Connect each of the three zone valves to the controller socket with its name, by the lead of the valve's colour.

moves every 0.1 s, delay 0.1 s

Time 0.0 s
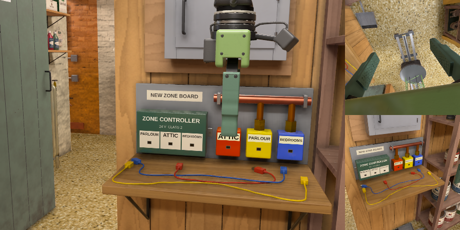C510 R526529389500600500484500401104e434400411

hold
B503500505
B510500518
B520500535
B529499550
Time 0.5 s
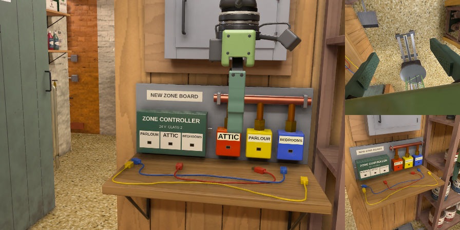C510 R531529397500600500487500401104e436400414

B535498560
B537496565
B537494566
B534493561
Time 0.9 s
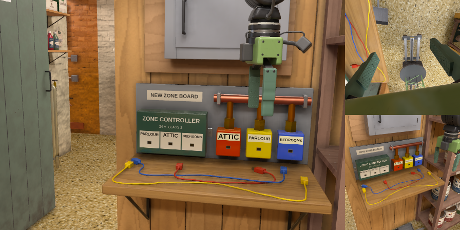C510 R550529441500600500506500400104e453400437

B528493552
B521494538
B511496521
hold
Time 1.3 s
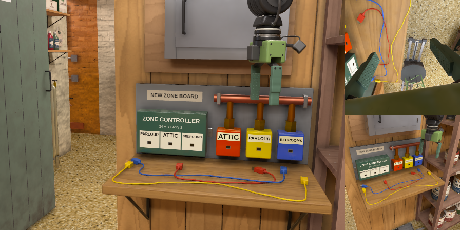C510 R559529474500600500520500402104e465400460

hold
hold
hold
hold
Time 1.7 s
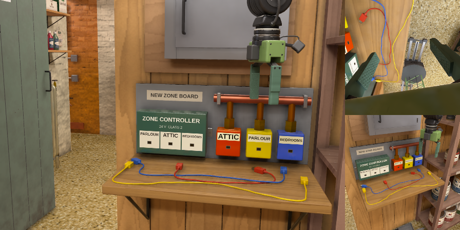C510 R559529474500600500520500402104e465400461

hold
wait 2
Re498502500
Re497504500
R500499500e496505500
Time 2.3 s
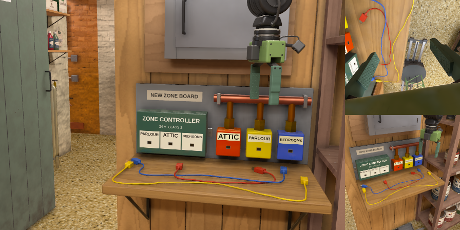C510 R559529474500600500520500402104e465400461

Re496505499
Re496506499
Re495508499
Re494509499
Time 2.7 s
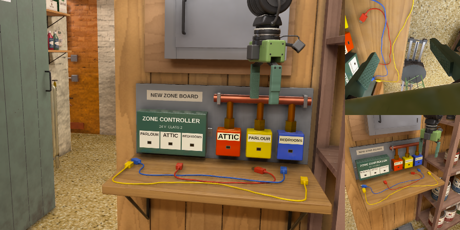C510 R559529474500600500520500402104e463403461

Re494510499
Re494510499
Re493511499
Re493512499
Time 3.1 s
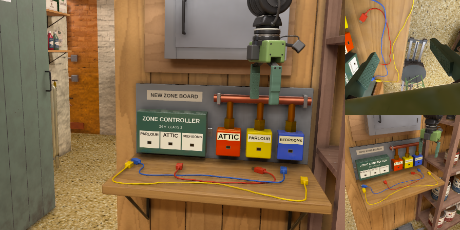C510 R559529474500600500520500402104e461407460

Re493513499
Re493513499
Re493513499
Re493513499
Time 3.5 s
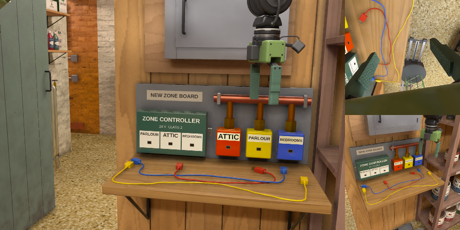C510 R559529474500600500520500402104e458412460

Re494514499
Re494514499
Re494514499
Re494514499
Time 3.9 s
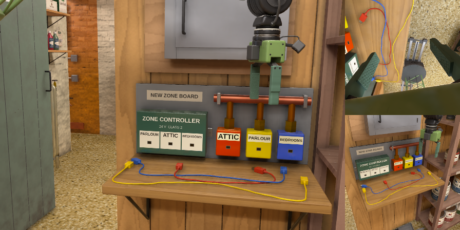C510 R559529474500600500520500402104e455418460

Re494514499
Re495515499
Re495515499
Re495514499
